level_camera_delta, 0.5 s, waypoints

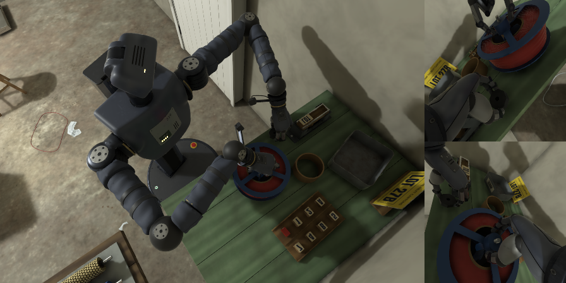R 109 922 304, 0 100 0, 100 0 -1, 46, tips 15 15 124, 25 75 125, 6 77 125, -10 43 57, -22 42 52. L 189 1000 482, 0 100 0, -28 0 96, 39, tips 15 -19 124, 25 -74 125, 6 -73 125, -10 -41 57, -22 -42 51. Base. Camera 1046, -8 91 41, 100 9 0

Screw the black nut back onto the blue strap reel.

R485431484500500500517t501493500i499510500m500509500r500499507l501496506 L491374483500486500486t503472493i498516496m500513496r499499499l501501501 B500500500
